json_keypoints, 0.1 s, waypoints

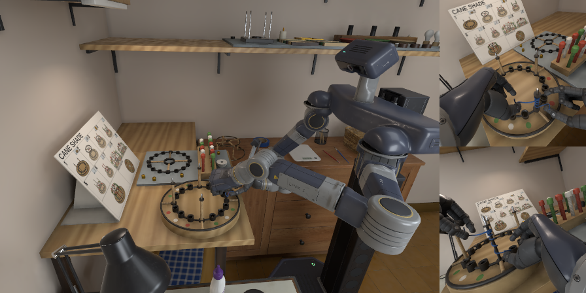R 501 33 61, 82 48 -31, 57 -67 48, 14, tips 15 26 124, 15 66 125, 6 45 73, -10 41 65, -22 40 58. L 537 113 123, -7 -43 -90, -95 31 -7, 8, tips 15 -30 125, 15 -63 125, 7 -44 74, -10 -41 66, -21 -39 59. Base. Camera 634 833 639, -10 -89 -44, -99 10 3
{"right": {"points": [402.6, -24.9, 98.3, 491.3, 44.4, 53.3, 510.6, 21.8, 69.4], "thumb": [15.5, 26.3, 124.1], "index": [15.2, 65.6, 125.2], "middle": [6.4, 44.6, 72.8], "ring": [-10.0, 41.0, 64.9], "little": [-21.8, 39.5, 58.2]}, "left": {"points": [545.9, 164.7, 230.8, 523.8, 117.5, 121.8, 550.2, 109.0, 123.7], "thumb": [14.9, -30.4, 124.7], "index": [15.2, -62.9, 125.5], "middle": [6.5, -43.6, 74.3], "ring": [-10.2, -40.5, 65.8], "little": [-21.5, -38.7, 59.2]}, "base": [0.0, 0.0, 0.000]}

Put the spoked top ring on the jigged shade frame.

{"right": {"points": [383.3, -38.0, 109.6, 472.6, 30.6, 65.1, 490.7, 9.4, 80.1], "thumb": [15.2, 27.3, 124.1], "index": [15.1, 65.1, 125.0], "middle": [6.4, 44.2, 73.3], "ring": [-9.9, 39.9, 66.1], "little": [-21.6, 39.5, 59.3]}, "left": {"points": [544.8, 172.8, 249.6, 523.7, 125.1, 140.7, 549.8, 116.8, 142.7], "thumb": [15.0, -31.6, 124.9], "index": [14.8, -62.6, 125.4], "middle": [6.5, -43.7, 74.5], "ring": [-10.3, -40.8, 65.6], "little": [-21.2, -38.8, 59.2]}}
